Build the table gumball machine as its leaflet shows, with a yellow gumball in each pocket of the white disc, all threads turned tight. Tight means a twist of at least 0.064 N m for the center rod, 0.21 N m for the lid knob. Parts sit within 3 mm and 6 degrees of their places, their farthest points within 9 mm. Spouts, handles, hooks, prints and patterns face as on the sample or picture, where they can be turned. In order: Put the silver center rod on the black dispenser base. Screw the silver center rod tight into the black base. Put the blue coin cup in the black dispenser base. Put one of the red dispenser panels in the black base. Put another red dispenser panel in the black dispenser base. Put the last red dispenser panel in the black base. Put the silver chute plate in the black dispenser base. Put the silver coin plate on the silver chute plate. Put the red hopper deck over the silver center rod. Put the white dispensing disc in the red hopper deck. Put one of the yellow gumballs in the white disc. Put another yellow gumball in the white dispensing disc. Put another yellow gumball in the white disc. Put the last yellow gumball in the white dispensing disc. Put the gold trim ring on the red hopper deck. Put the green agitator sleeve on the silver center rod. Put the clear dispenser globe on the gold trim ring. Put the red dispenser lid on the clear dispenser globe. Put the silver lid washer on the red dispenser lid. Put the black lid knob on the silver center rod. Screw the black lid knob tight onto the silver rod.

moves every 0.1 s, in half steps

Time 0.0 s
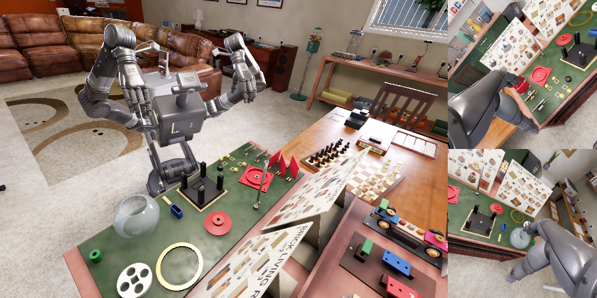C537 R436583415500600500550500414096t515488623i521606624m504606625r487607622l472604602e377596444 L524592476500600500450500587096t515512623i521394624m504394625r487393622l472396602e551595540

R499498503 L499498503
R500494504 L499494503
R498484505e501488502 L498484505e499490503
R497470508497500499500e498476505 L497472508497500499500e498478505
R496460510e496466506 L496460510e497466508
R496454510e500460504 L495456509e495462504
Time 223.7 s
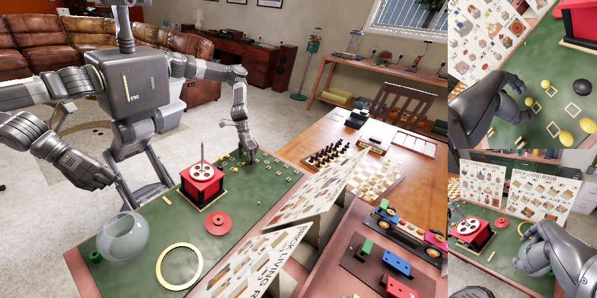C537 R429610357534584542578500438023t515520624i515573626m507543574r490540566l479540559e318574373 L535658442500600500450500587042t515482624i524425625m506425625r491460566l478461559e524590540

R501498502
hold
L500500500t500497500i500503500m500502500
L500504500t500495500i500505500m500505500
L500510500t500495500i500505500
L498520501t500495500i500505500m500505500
L498526501t500496500i500505500m500505500
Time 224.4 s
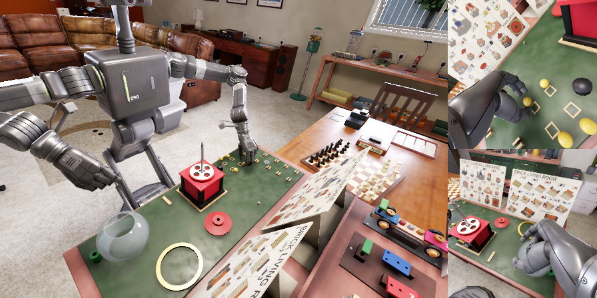C537 R429610357534584542578500438023t515520624i515573626m507543574r490540566l479540559e318574373 L535661442500600500450500587029t515476625i524431625m506431625r491460566l478461559e524591539

L501524502t500496500i500505500m500505500
L503516501t500495500i500505500m500505500
Lt500495500i500505500m500505500
Lt499495500i500505500m500505500
Lt499495500i500505500m500505500
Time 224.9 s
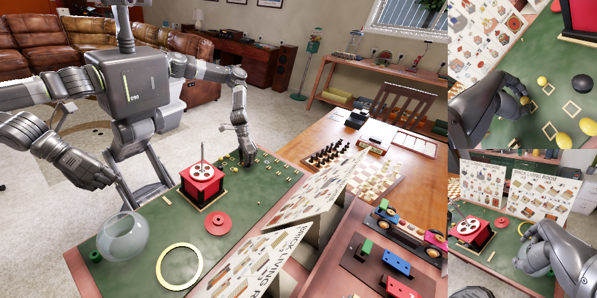C537 R429610357534584542578500438023t515520624i515573626m507543574r490540566l479540559e318574373 L535664442500600500450500587017t515470625i524439626m506438626r491460566l478461559e523593539

Lt500500499i500506500m500499500
Lt500496499i500501499m500502499
Lt501491498i499502499m500504498r500500498l501500499
Lt501492498i499501499m500503499r500500497l501500497
hold
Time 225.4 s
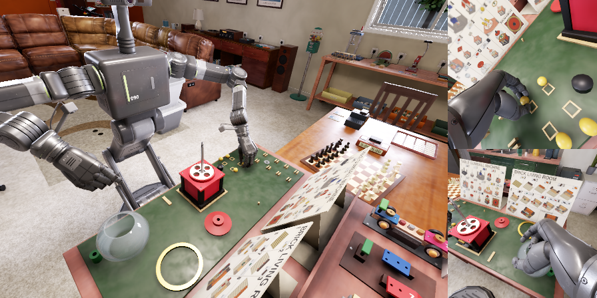C537 R429610357534584542578500438023t515520624i515573626m507543574r490540566l479540559e318574373 L535664442500600500450500587015t515469625i524440626m506438626r491460564l479461557e523593539

Li499503499m500503499r500500497l500500497
Ll500499498
L500494500
L500486500m500504499r499499498l500499499
L500476500
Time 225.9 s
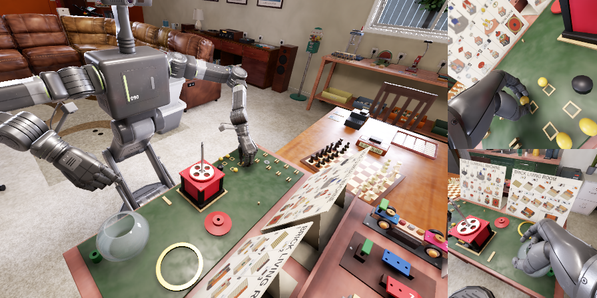C537 R429610357534584542578500438023t515520624i515573626m507543574r490540566l479540559e318574373 L535662442500600500450500587015t515469624i523440626m506438626r490459561l479460555e523592539

L497470499500498500500e503484501
L491464495498492501500e504484498
L482460488498486501500
L474460479498480501500i500503499r500499499l500500499
L464460472496474502500
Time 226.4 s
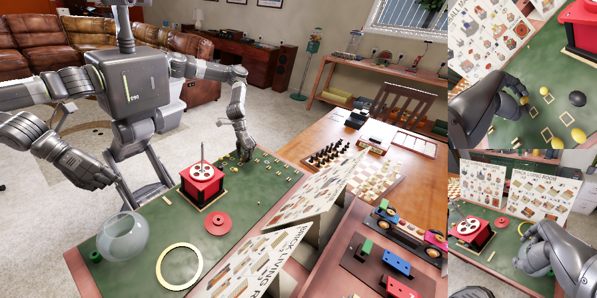C537 R429610357534584542578500438023t515520624i515573626m507543574r490540566l479540559e318574373 L531653439500600499441501581015t515469624i524440625m506438626r490459560l478459554e524590537

L455464465496466502500m500504498
L448466463496462502500
L444466461496460502500t500492498i499503499r500500499
L443464463494460502500i499504499r500499499
L443464463494460502500l501499499e501508415
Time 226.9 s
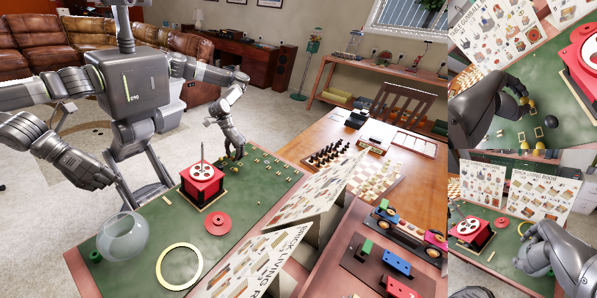C537 R429610357534584542578500438023t515520624i515573626m507543574r490540566l479540559e318574373 L518645429499600494419503558015t515469624i524440625m506438625r490458559l478459553e526593523

L444464465494458502500r500499499e499504409
L442464466496458502500
L442464466496458502500
L442464466496460502500
L442464466494460502500e475496400
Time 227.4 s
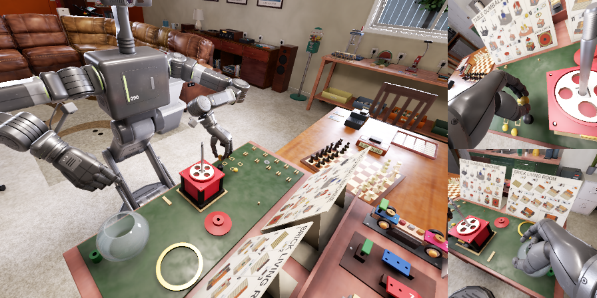C537 R429610357534584542578500438023t515520624i515573626m507543574r490540566l479540559e318574373 L505637421500600491405503530015t515469624i524440625m506438625r490457558l479459553e524595500

L442464466494458502500e472474399
L444466465494458502500e468460398
L445470462497458503500e464442400
L446478460497460503500e460432406
L450484458496462502500e455432413
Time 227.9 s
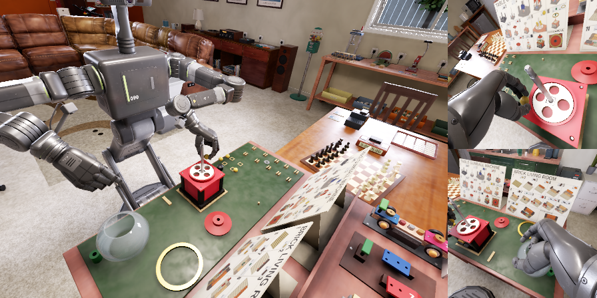C537 R429610357534584542578500438023t515520624i515573626m507543574r490540566l479540559e318574373 L490630410502599487400501492015t515469624i524440625m506438625r490457558l479459553e516585476

L454498463496466502500e454454428
L463508468496472502500e455480441
L473516477496480502500e465494458
L483520485496486502500e475498471
L491518493498492501500e483494481
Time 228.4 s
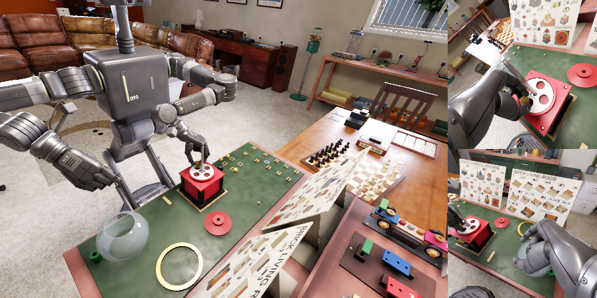C537 R429610357534584542578500438023t515520624i515573626m507543574r490540566l479540559e318573373 L483633403504599485404500473015t515469624i524440625m506438625r490457558l479459553e507579463

L497516497e492492490
L500508500e496492495
L501504502e500496500
hold
hold
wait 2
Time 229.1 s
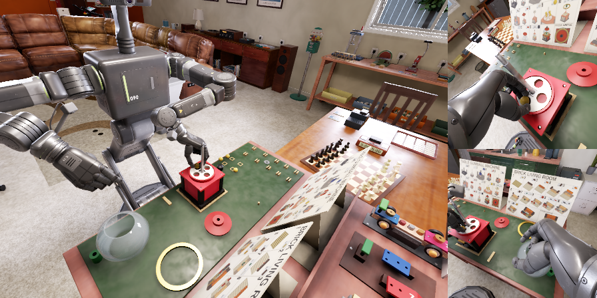C537 R429610357534584542578500438023t515520624i515573626m507543574r490540566l479540559e318574373 L483635403504599485404500472015t515469624i524440625m506438625r490457558l479459553e506578462

Lt501494499i500503499e496492495
L499496503t500498500i500501500m500501500
Lt500501500i500499500m500499500
Li500498500m500498500e499490498
L502494504t500502500i500498500m500498500
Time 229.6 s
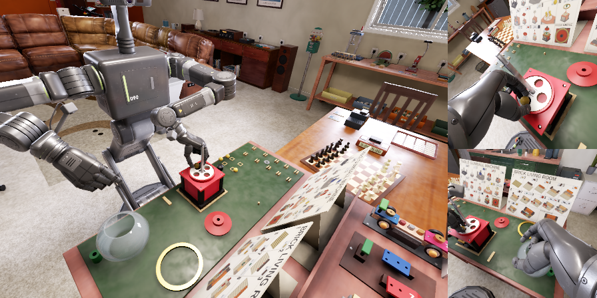C537 R429610357534584542578500438023t515520624i515573626m507543574r490540566l479540559e318574373 L482635403504599485404500472018t515471625i524439626m506437626r490457558l479459553e506576461

L502490504t500502500i500497500m500497500e497478497
L502486506t500505500i500493500m500495500r500501501l500501501e497474499
L504482509500502500500t500510500i500488500m500490500r500500503e502468504
L512482519500506500500i500489500m500491500r500502506l501503503e510464513
L527480528502510499500l501502503e523464529
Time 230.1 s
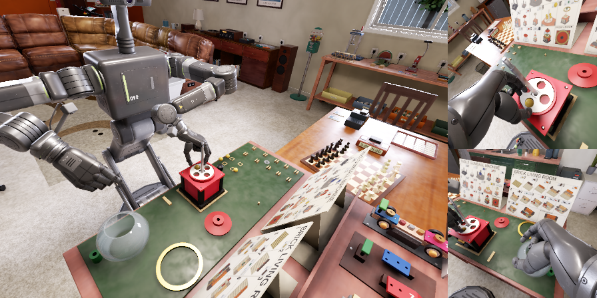C537 R429610357534584542578500438023t515520624i515573626m507543574r490540566l479540559e318574373 L483632404504599485404500474038t515480625i524427626m506427626r490458561l479460554e507569463

L543488540504514500500l500502503e537474547
L558498549507520501500r500500502l500500502e545484561
L572514558509526501500r500500502e552490576
L583524563509530501500l500500501
L587538563509532501500l500500501
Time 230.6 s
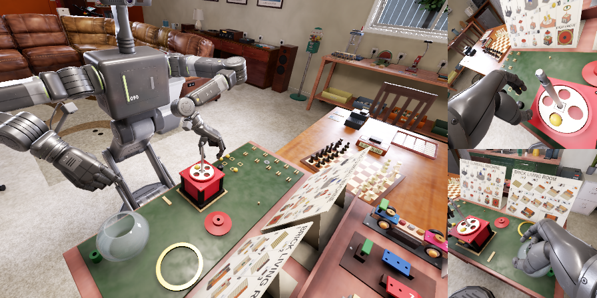C537 R429610357534584542578500438023t515520624i515573626m507543574r490540566l479540559e318574373 L498633416502600490400501492042t515482625i524425626m506425626r490460566l479462558e518565479

L588548559509532501500l500500501
L585558551508532499500l500499501
L579564543508530499500
L568566532508526499500l500499501
L556564524506522500500
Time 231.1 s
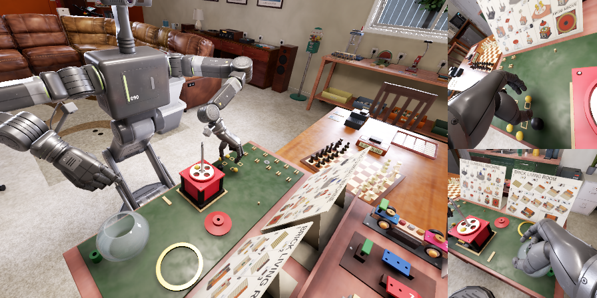C537 R429610357534584542578500438023t515520624i515573626m507543574r490540566l479540559e318574373 L517647428500600498402500518042t515482625i524425626m506425626r490460566l478461559e526571499

L542556517504516500500
L530544514502512499500
L516528506
L506518504500502500500
L501508502
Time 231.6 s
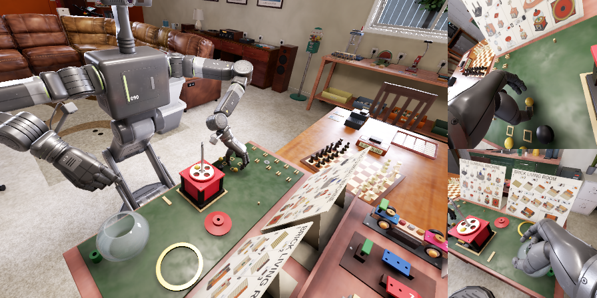C537 R429610357534584542578500438023t515520624i515573626m507543574r490540566l479540559e318574373 L524657430500600500404500526042t515482625i524425626m506425626r490460566l478461560e527576504

hold
hold
L501504502t500496500i500503500m500503500
L502510504t500494500i500506500m500506500
L502518504t500494500
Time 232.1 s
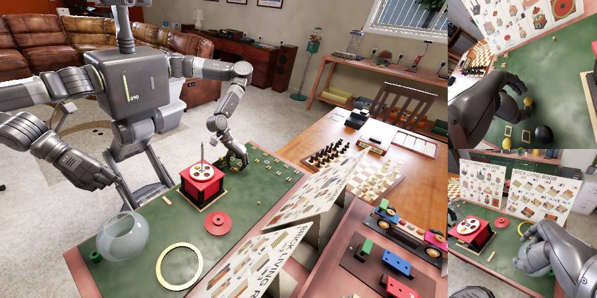C537 R429610357534584542578500438023t515520624i515573626m507543574r490540566l479540559e318574373 L524659430500600500404500526034t515478625i524429626m506429626r490460566l478461560e527577504

L500524504t500495500i500506500m500506500
L499522503t500495500i500506500m500506500
L501516502t500495500i500506500m500506500
L501508502499500498500t500495500i500506500m500506500
Lt500495500i500506500m500506500
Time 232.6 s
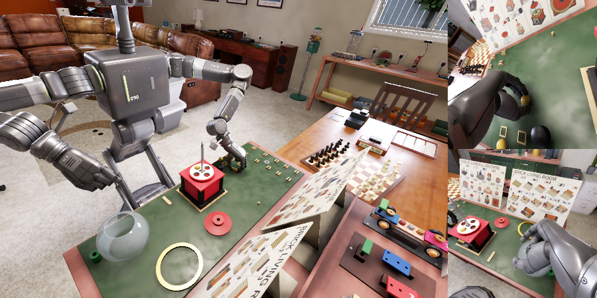C537 R429610357534584542578500438023t515520624i515573626m507543574r490540566l479540559e318574373 L524664431500600500403500526018t515471625i524438626m506438626r490460566l478461560e527580503

Lt500495500i500506500m500506500
Lt500497499i499502499m500502499
Lt501493497i499504498m500503497r500500498l501500498
Lt501491497r500500497
Li499505499m500504499r500500497l501500497
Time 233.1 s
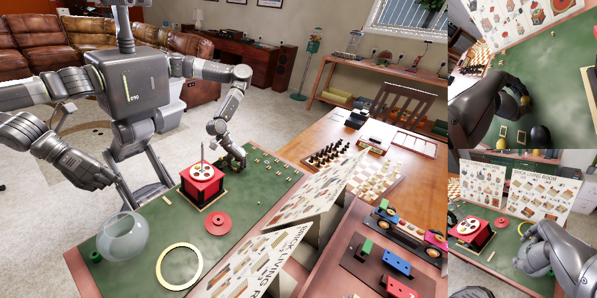C537 R429610357534584542578500438023t515520624i515573626m507543574r490540566l479540559e318574373 L524664431501600500403501526015t515470624i524439625m507439625r490460564l479461558e527580503

Lr500500497
Lr500500497l500500498
L501496502r500500497l500500498
L501492502
L501486502r500499498l500499498e499488498
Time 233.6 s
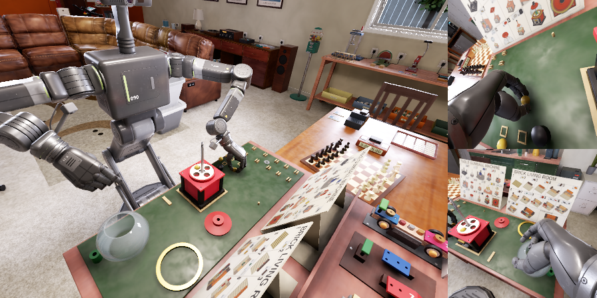C537 R429610357534584542578500438023t515520624i515573626m507543574r490540566l479540559e318574373 L524663431501600500403501526015t515470624i524439626m507440626r490460560l479460554e527579503

L500478500e501484502
L495468498e501482502
L490460496498502501500r499499498l500499499e502480504
L480448489496504502500e499474498
L468442481497508503500e499470492
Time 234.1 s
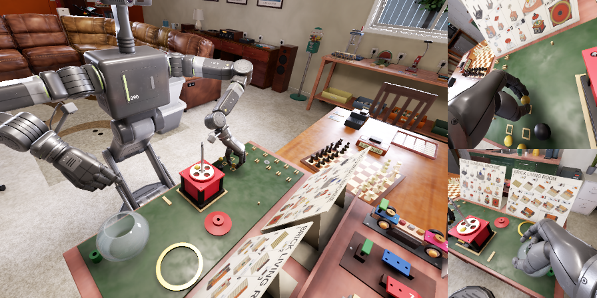C537 R429610357534584542578500438023t515520624i515573626m507543574r490540566l479540559e318573373 L521654429500600498404500528015t515470624i524439626m507440626r490458557l478459553e527575503

L456434467494510502500e496468480
L443434457493512503500e491472469
L436434447491514504500e488470462
L431436440491516504500e485470454
L430444438491516504500
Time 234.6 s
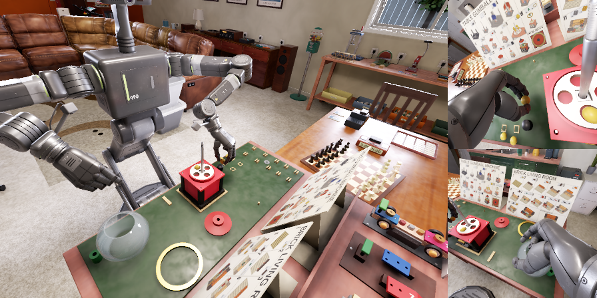C537 R429610357534584542578500438023t515520624i515573626m507543574r490540566l479540559e318573373 L506638416497600492408500539015t515470624i524439626m507440626r490458557l478459552e525567496

L433450439491514504500
L441466447491512504500
L452480457493510503500e483494459
L464494467495508504500
L478504479496506502500
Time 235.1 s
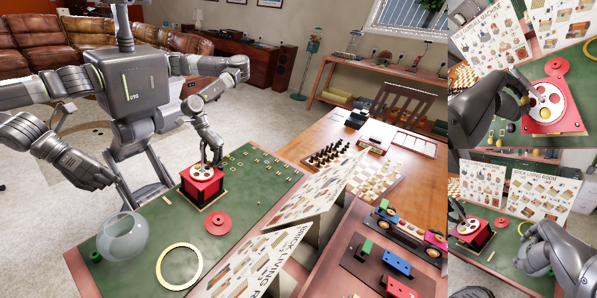C537 R429610357534584542578500438023t515520624i515573626m507543574r490540566l479540559e318573373 L494633404493599487412500547015t515470624i524439626m507440626r490458557l478459552e521565485

L487510490496504502500
L495512498
L498510501
hold
hold
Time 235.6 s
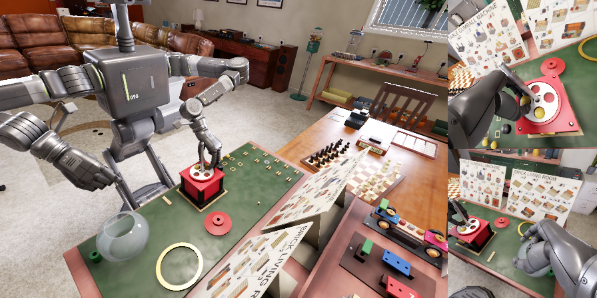C537 R429610357534584542578500438023t515520624i515573626m507543574r490540566l479540559e318573373 L493635403493599486412500548015t515470624i524439626m507440626r490458557l478459552e520567483

hold
hold
hold
L502498504
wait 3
L502496504t500496499i500502499m500502499
Lt500501500i500501500m500501500
Li500499500m500499500
L499496503t500501500i500498500m500498500
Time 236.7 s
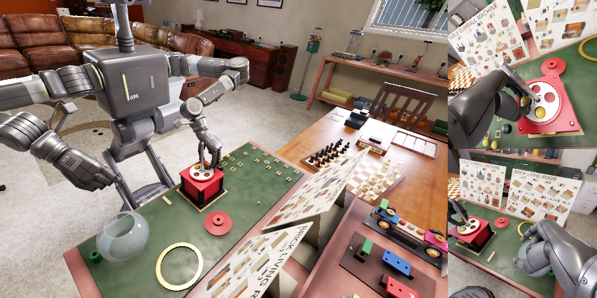C537 R429610357534584542578500438023t515520624i515573626m507543574r490540566l479540559e318573373 L493635403493599486412500548017t515471624i524439626m507439626r490458557l478459552e520567484

L499494503t500502500i500497500m500497500
L502492504t500503500i500497500m500497500
L502488506t500508500i500491500m500491500r500501502l500501502
L504486509t500510500i500488500m500488500r500501504l500501504
L506486519502502499500t500507500m500490499
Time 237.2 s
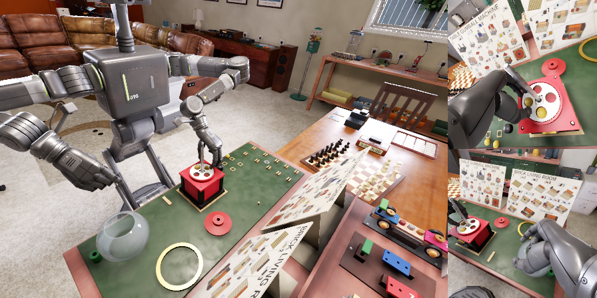C537 R429610357534584542578500438023t515520624i515573626m507543574r490540566l479540559e318573373 L493633403493599486412500548031t515477624i524431626m507432626r490459559l478459554e521566485

L511490532502504499500t500503500i500496499l501501504
L516500548503508497500r500500502l501501503
L520512563505512496500l501501503
L526526578507514495500r500500502e522504569
L530538592507516495500r500500502e522508582
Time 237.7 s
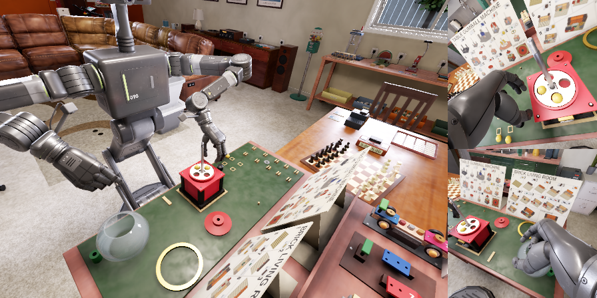C537 R429610357534584542578500438023t515520624i515573626m507543574r490540566l479540559e318573373 L497634416495599490416501554042t515482624i524425625m507424625r490459563l479461559e525566496

L530546598507516495500r500500502e522510593
L529550600508518494500r500500502
L527552595508518494500
L524552588508516494500
L520554578507514497500
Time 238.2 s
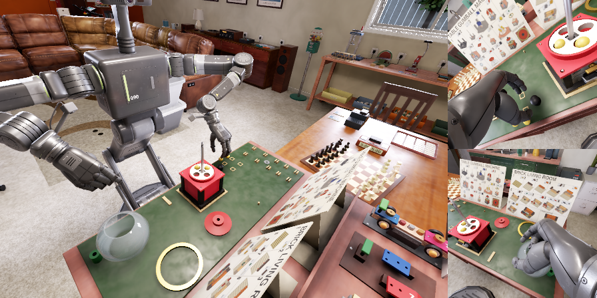C537 R429610357534584542578500438023t515520624i515573626m507543574r490540566l479540559e318573373 L504647439498600497425501566042t515482624i524425625m507424625r490459566l479461560e528571519

L515550565506510498500e497518560
L509542548504508498500
L507534532503506497500
L505526517
L503516507
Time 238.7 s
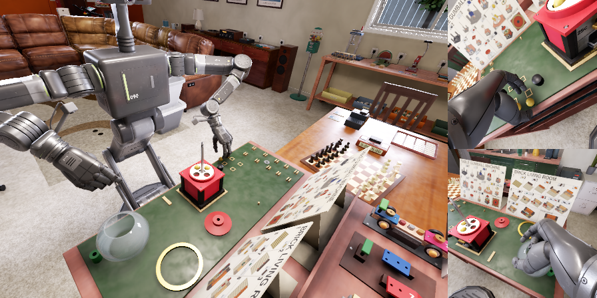C537 R429610357534584542578500438023t515520624i515573626m507543574r490540566l479540559e318573373 L506656450500600500429500571043t515482624i524425625m507424625r490459566l479461560e527575529

hold
hold
hold
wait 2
L502498499
L501498497
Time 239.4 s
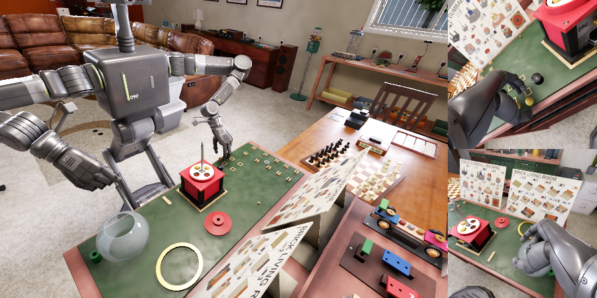C537 R429610357534584542578500438023t515520624i515573626m507543574r490540566l479540559e318573373 L506658450501600500429500571043t515482624i524425625m507424625r490459566l479461560e527575528

hold
L500500500
L501500502
hold
L501500502t500497500i500502500m500502500
L501504502t500495500i500504500m500505500
L501510502t500495500
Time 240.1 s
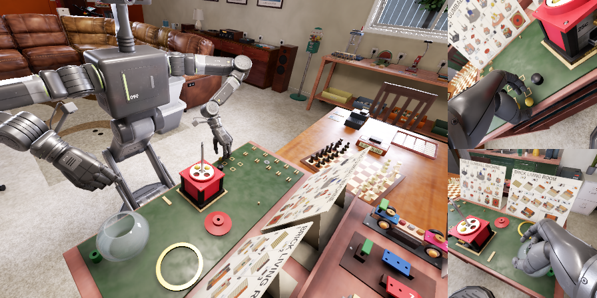C537 R429610357534584542578500438023t515520624i515573626m507543574r490540566l479540559e318573373 L506658450501600500429500571038t515480624i524427625m507426625r490459566l479461560e527576528

L500520500t500495500i500504500m500505500
L500524500t500496500i500504500m500505500
L500522500499500503500t500496500i500504500m500505500
L501516502t500496500i500504500m500505500
L501508502t500495500i500504500m500505500
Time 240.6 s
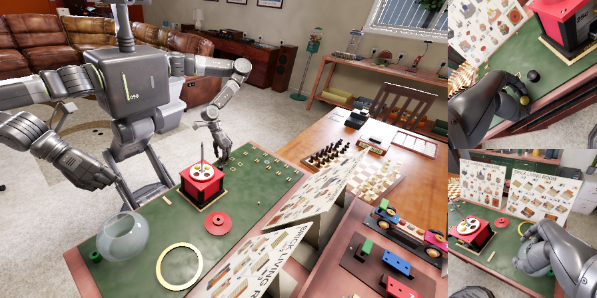C537 R429610357534584542578500438023t515520624i515573626m507543574r490540566l479540559e318573373 L506663450499600500429500571023t515472625i524434625m507435625r490459566l479461560e527579527

Lt500495500i500504500m500505500
Lt500495500i500504500m500505500
Lt500501500i500504500m499500500
Lt500501499i500504500
Li500504500
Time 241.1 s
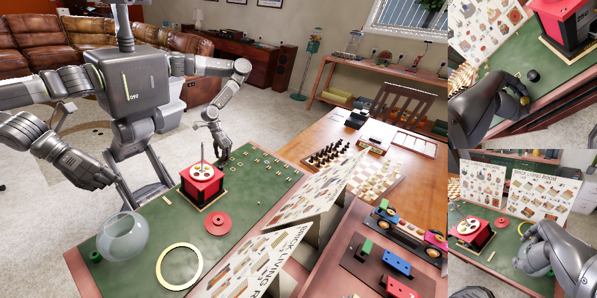C537 R429610357534584542578500438023t515520624i515573626m507543574r490540566l479540559e318573373 L506663450499600500429500571018t515471625i524439625m506437626r490459566l479461560e527579527

Li499504500
Li499501500
Lt500494499i499501499m500502499r500500499l500500499
Lr500500497l500500498
Lt500495499l501500497
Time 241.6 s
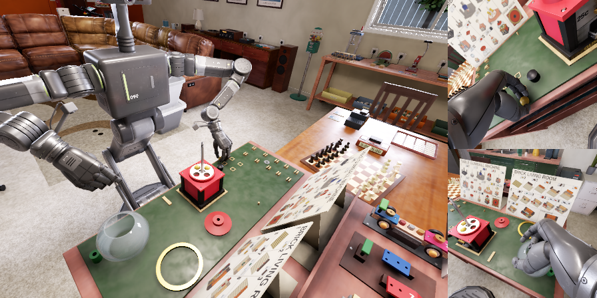C537 R429610357534584542578500438023t515520624i515573626m507543574r490540566l479540559e318573373 L506663450499600500429500571016t515470624i524440625m506438625r490459564l478461558e527579527

Lt501497500r500500497
Lr500499498l500499498
Lt501496499i500503499r500499498l500499498
Lm500502500r500499498
Li500503500
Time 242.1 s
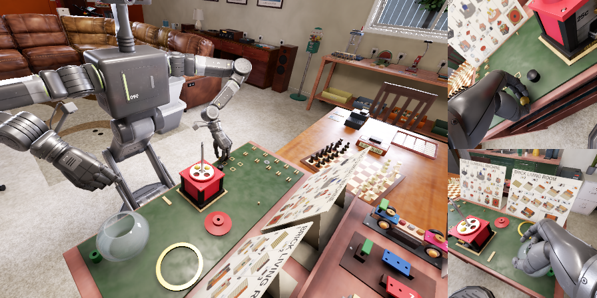C537 R429610357534584542578500438023t515520624i515573626m507543574r490540566l479540559e318573373 L506663450499600500429500571016t515470624i524440625m506438625r490459560l479460555e527579527

Lt500496499l500500499
hold
hold
L501496502
L501490502
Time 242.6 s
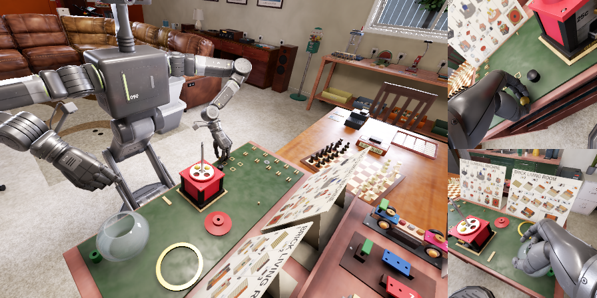C537 R429610357534584542578500438023t515520624i515573626m507543574r490540566l479540559e318573373 L506663450499600500429500571016t515470624i524441626m506438625r490458560l478460554e527579527

L502482499
L501472497500502500500
L501462487500504500500
L501452476498506501500
L499444457497510503500
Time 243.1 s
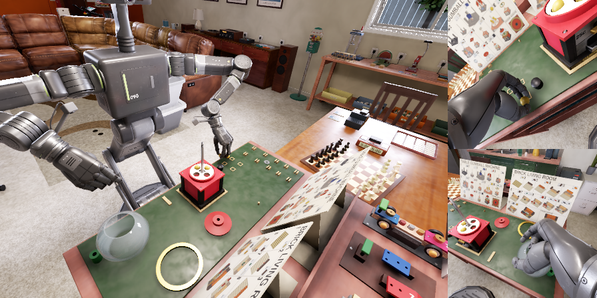C537 R429610357534584542578500438023t515520624i515573626m507543574r490540566l479540559e318573373 L506655447499600499431500573016t515470624i524441626m506438625r490458560l478460554e527575528

L498440440498516505500
L497438421498520505500
L493438407496524506500
L490438400494526507500e497458436
L487438397494526507500e495454431
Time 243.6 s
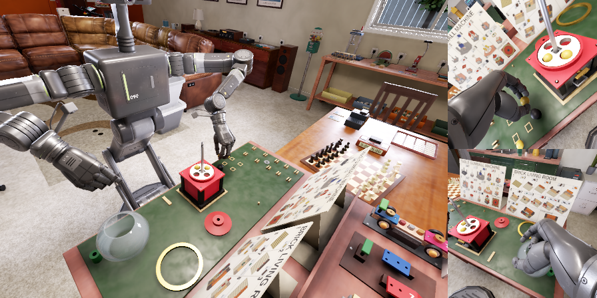C537 R429610357534584542578500438023t515520624i515573626m507543574r490540566l479540559e318573373 L505640426494600497446499584016t515470624i524441626m506438625r490458560l478460554e528566517

L482440397494526507500
L478446396497526508500
L471458401497524508500
L468470409494522507500
L466490425493520505500t500495499i499503499m500504498e484502435
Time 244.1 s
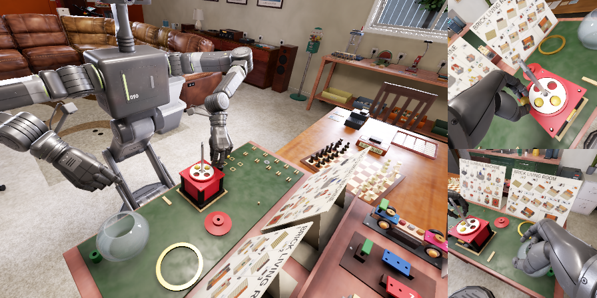C537 R429610357534584542578500438023t515520624i515573626m507543574r490540566l479540559e318573373 L498630401487599496465499594016t515470624i524441626m506438625r490458560l478460554e524560498

L469504442495516504500r500500499e482506447
L475516461497512503500t500494499i499504499l500499499
L482522477t500495499i500502499m500502499
L491518489498504501500
L497514497l501500500
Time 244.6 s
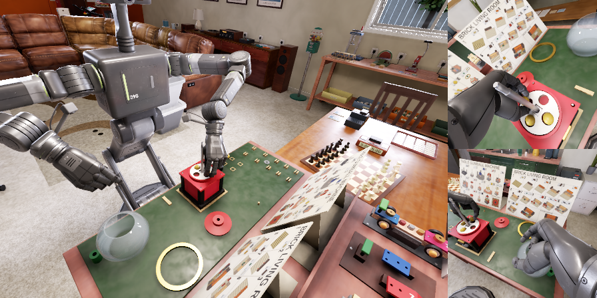C537 R429610357534584542578500438023t515520624i515573626m507543574r490540566l479540559e318572373 L493634393485599496472500596015t515470624i524441625m506438625r490458559l478459554e522562489

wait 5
L500498504
hold
L500498504
hold
hold
Lt500497500i500501500m500501500
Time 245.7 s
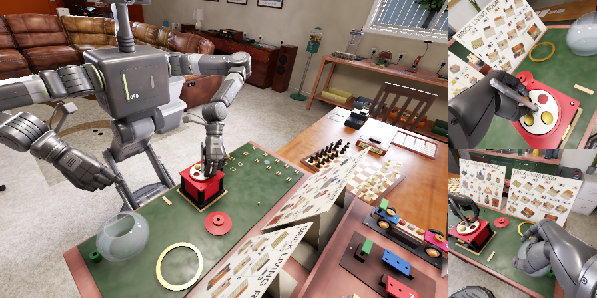C537 R429610357534584542578500438023t515520624i515573626m507543574r490540566l479540559e318572373 L493635393485599496472500596015t515470624i524441625m506438625r490458559l479459554e522563489

L499496503t500499500i500501500m500501500
Lt500501500i500499500m500499500
Lt500502500i500498500m500498500
L501494502t500502500i500497500m500497500
L502490504t500503500i500497500m500497500
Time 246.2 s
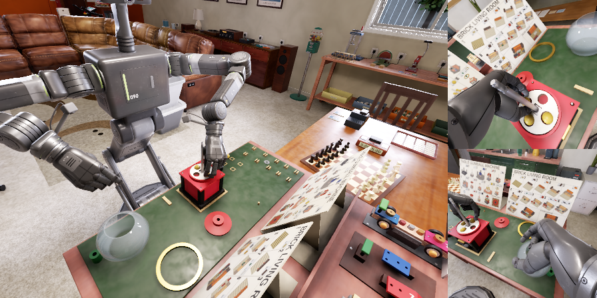C537 R429610357534584542578500438023t515520624i515573626m507543574r490540566l479540559e318572373 L493634393485599495472500596021t514473625i524438625m506435625r490458559l479459554e522563489

L504486505t501509500i500489500m500492500r500500502l500500502
L505484507t501513499i500487500m500490500l500501504
L513482514499506498500t501508499
L521480524499512498500t500502500r500500502l501501503
L531486537499518498500i499498500l501501502
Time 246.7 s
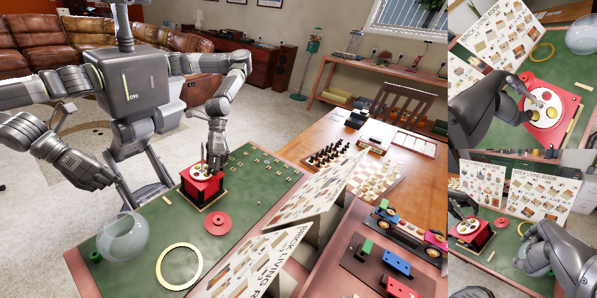C537 R429610357534584542578500438023t515520624i515573626m507543574r490540566l479540559e318572373 L496630396485599496477501597043t515483624i524425625m506425625r490459562l479461558e523561493

Re500502500 L538492549498524496500r500500502e514494553
L544502562498530496500t500499500r500500502l500500501
L547510569498536494500r500500502
L545518576500540494500
L542524580500542494500r500501501
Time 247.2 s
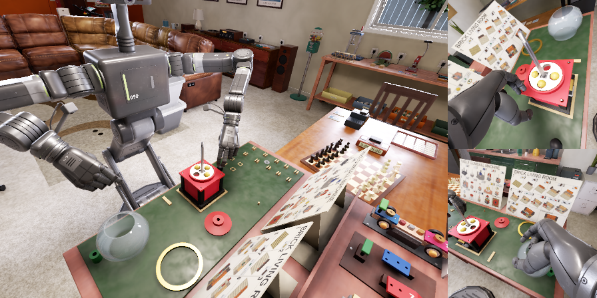C537 R429610357534584542578500438023t515520624i515573626m507543574r490540566l479540559e318573373 L507633412489599499505502600042t515482624i523424625m506425625r490459565l479461559e527563509

L535528583500540494500r500501501
L529534585498540494500
L521536587498542494500e500534572
L517538586498542494500
L514538585500542494500
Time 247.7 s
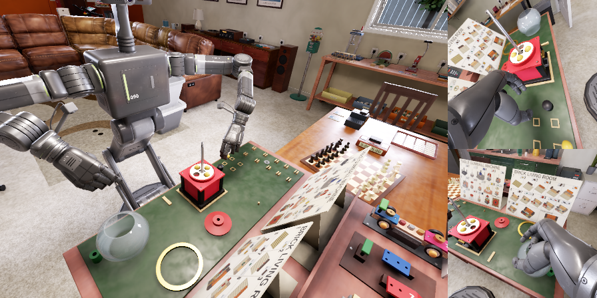C537 R429610357534584542578500438023t515520624i515573626m507543574r490540566l479540559e318573373 L513641432493600500538503592042t515482624i523424625m506425625r490460566l479461559e528573527

L512540586500542494500
L512540584500540494500
L508540581498538494500
L506540571498532494500
L505540559498528496500
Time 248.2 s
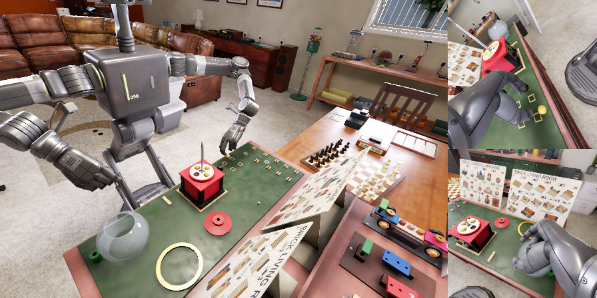C537 R429610357534584542578500438023t515520624i515573626m507543574r490540566l479540559e318573373 L515650450498600500563501578042t515482624i523424625m506425625r490460566l479461559e525579540

L504536542500520496500
L504530529501514497500e498504505
L502522514
L500514506
L501508502
